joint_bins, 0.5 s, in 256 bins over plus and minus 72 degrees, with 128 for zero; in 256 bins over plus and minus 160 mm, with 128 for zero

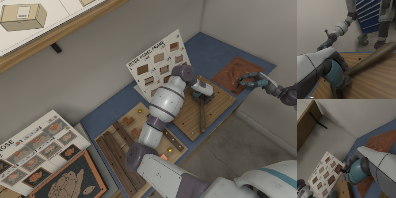R joints 6 32 -2 110 115 -26 6, 585 -202 883, 26 97 0, 96 -26 -4, 4, tips 21 46 153, 29 70 155, 6 70 154. L joints 56 34 -44 106 84 -88 -61, 554 55 854, -2 -3 -100, 38 92 -4, 17, tips 22 -39 153, 30 -75 155, 6 -77 155. Torso joints 491. Base. Camera 186 352 1607, 54 1 -84, -24 -96 -16

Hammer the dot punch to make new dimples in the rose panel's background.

128 128 128 128 128 128 128 0 128 128 128 128 128 128 128 128 128 132 128 130 132 132 124 134 4 128 128 128 128 128 128 128 128 128 128 128 128 128
